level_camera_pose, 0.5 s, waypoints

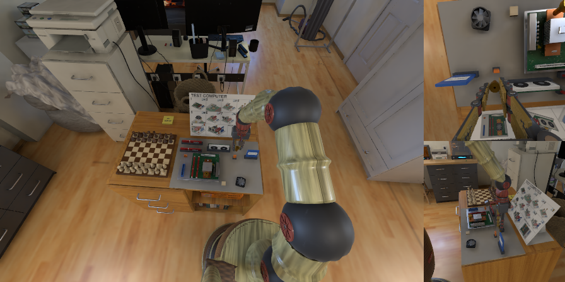R 158 860 521, 0 100 0, -100 0 10, 24. Camera 965, 0 84 55, 100 0 0
R540715380500600500400500510024

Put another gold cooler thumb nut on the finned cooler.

R527710376500600500443500418015
